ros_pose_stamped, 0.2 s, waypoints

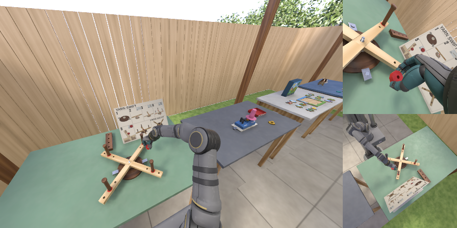R 582 30 100, 0 -1 -100, 87 49 0, 28, tips 13 18 104, 18 59 105, 3 59 105. Base. Camera 20 120 727, 75 -36 -55, -44 -90 0
pose: {position: {x: 0.5815, y: 0.0296, z: 0.0999}, orientation: {x: 0.504, y: 0.863, z: -0.003, w: 0.001}}
gripper: {position: 0.0280}
thumb: {thumb_x: 0.0128, thumb_y: 0.0181, thumb_z: 0.1045}
index: {index_x: 0.0183, index_y: 0.0587, index_z: 0.1054}
middle: {middle_x: 0.0033, middle_y: 0.0588, middle_z: 0.1052}
base: {forward: 0.0000, left: 0.0000, turn_left: 0.000}

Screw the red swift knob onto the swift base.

pose: {position: {x: 0.5595, y: 0.1084, z: 0.1085}, orientation: {x: 0.367, y: 0.930, z: 0.001, w: 0.001}}
gripper: {position: 0.0134}
thumb: {thumb_x: 0.0137, thumb_y: 0.0317, thumb_z: 0.1016}
index: {index_x: 0.0177, index_y: 0.0501, index_z: 0.1035}
middle: {middle_x: 0.0032, middle_y: 0.0540, middle_z: 0.1036}
base: {forward: 0.0001, left: -0.0002, turn_left: 0.000}
